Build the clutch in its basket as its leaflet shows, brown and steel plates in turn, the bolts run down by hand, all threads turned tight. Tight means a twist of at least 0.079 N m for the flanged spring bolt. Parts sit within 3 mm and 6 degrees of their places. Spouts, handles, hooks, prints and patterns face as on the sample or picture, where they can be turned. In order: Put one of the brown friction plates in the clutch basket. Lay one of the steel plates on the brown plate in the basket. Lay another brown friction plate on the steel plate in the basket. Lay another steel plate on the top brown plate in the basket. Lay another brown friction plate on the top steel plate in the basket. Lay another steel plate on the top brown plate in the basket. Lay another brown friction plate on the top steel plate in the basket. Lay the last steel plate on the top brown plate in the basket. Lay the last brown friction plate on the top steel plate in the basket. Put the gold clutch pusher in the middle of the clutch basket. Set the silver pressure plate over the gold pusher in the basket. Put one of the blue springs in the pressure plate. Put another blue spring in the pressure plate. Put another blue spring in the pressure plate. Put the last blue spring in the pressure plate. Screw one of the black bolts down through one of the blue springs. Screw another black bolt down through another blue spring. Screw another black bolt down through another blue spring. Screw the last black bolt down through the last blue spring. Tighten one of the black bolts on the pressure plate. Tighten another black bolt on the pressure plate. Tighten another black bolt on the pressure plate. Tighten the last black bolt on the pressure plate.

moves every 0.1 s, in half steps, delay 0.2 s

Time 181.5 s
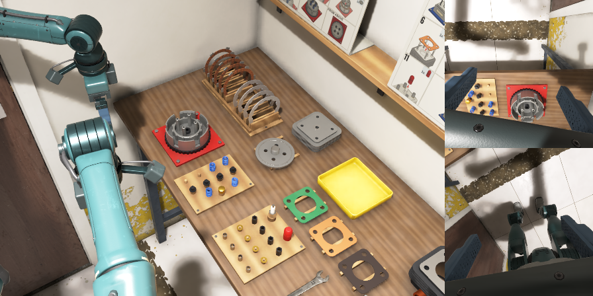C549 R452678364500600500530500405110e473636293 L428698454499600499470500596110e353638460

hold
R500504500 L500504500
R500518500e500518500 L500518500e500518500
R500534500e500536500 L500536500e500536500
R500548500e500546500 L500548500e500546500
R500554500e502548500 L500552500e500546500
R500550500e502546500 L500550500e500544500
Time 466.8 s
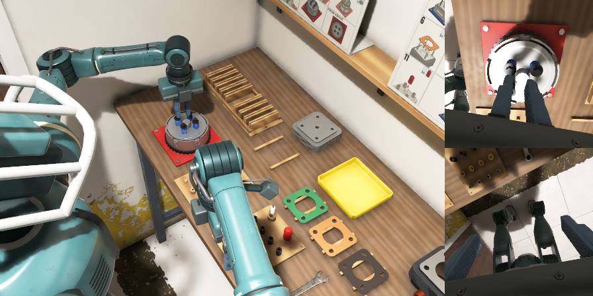C549 R497691365500600500532500405110e513652293 L468737491499600499589501545017e394688483

L494516501498488500500
L498518500500496500483
hold
hold
L500502500
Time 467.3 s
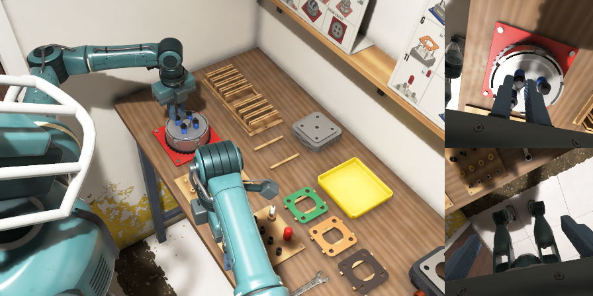C549 R497691365500600500532500405110e513652293 L465740491499600499581501559013e391686483

L500502500500508500500
L500502500500520500500
L500502500500528500500
L500502500500526500500
L500502500500518500500
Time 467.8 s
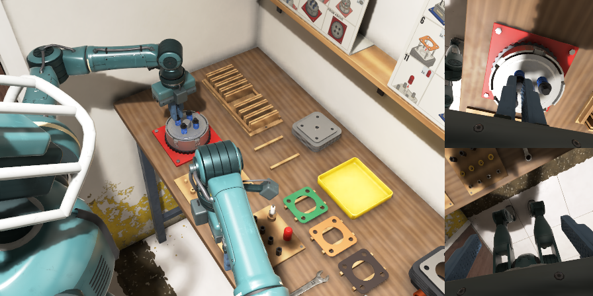C549 R497691364500600500532500405110e513652293 L465740491500600499586501551009e391686483

hold
hold
L500502500500502502510
L500502500500502502507
L500500500
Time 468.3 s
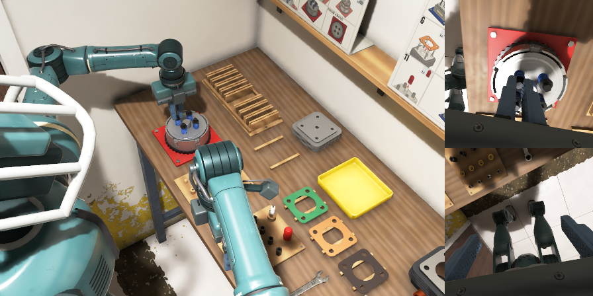C549 R497691364500600500532500405110e513652293 L466740491500600499591501542009e391686483

hold
L500498500
L500490500
L500476500
L498458498
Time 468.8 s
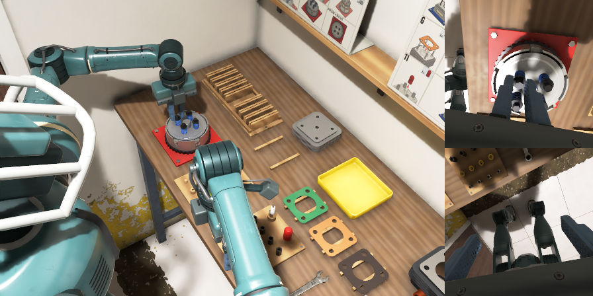C549 R497691365500600500532500405110e513652293 L465740491499600499591501541016e392687483

L492444495500500500529
L477438488
L462436478
L454442473
L454452473
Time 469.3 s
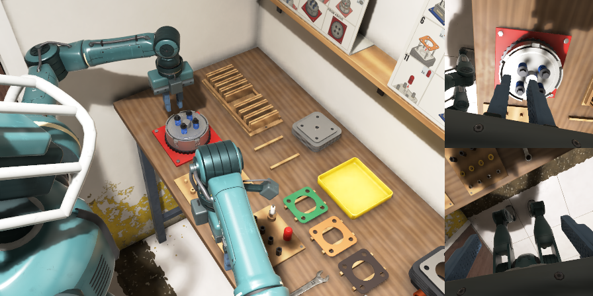C549 R497691365500600500532500405110e513652293 L463729490499600499591501541028e390684483

L464466478
L477476486
L489488491
hold
L498500500
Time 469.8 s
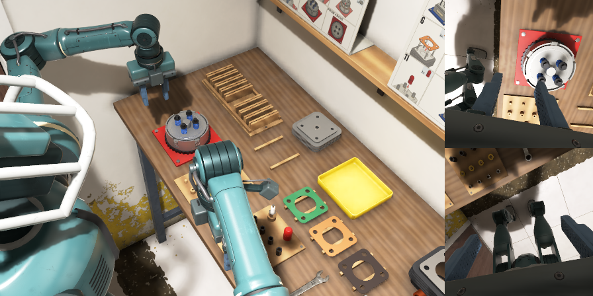C549 R497691364500600500532500405110e513652293 L453717484499600499591501541045e380675480

hold
hold
hold
hold
hold
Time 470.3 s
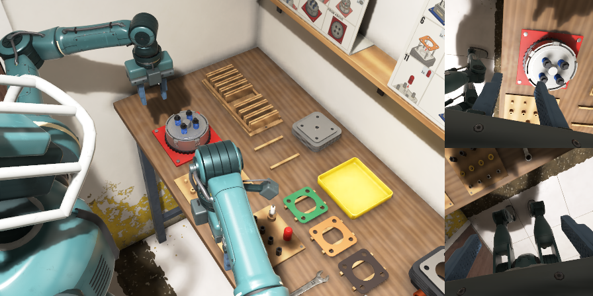C549 R497691365500600500532500405110e513652293 L453716483499600499591501541045e379674480

hold
hold
hold
hold
hold
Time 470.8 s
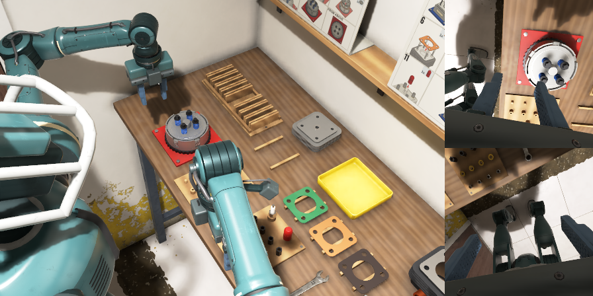C549 R497691365500600500532500405110e513652293 L453716483499600499591501541045e379674480

done
